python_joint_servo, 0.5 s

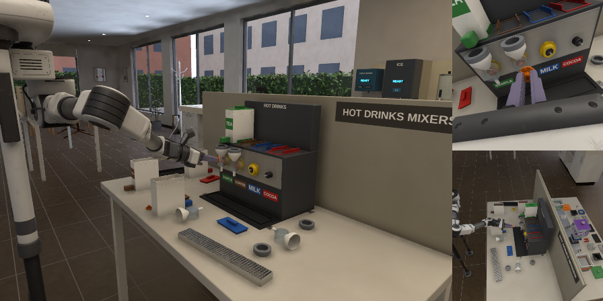R joints 85 97 -120 132 -14 -53 112, 749 -161 957, 95 -12 -28, -13 -99 -2, 11. Torso joints 681. Base. Camera 91 -1110 1246, 59 78 -21, 80 -60 0
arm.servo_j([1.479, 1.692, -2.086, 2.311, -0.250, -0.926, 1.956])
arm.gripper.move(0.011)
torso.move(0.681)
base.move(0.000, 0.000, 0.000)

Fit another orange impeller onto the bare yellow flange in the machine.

arm.servo_j([1.552, 1.311, -2.038, 1.834, -1.054, -0.540, 2.305])
arm.gripper.move(0.000)
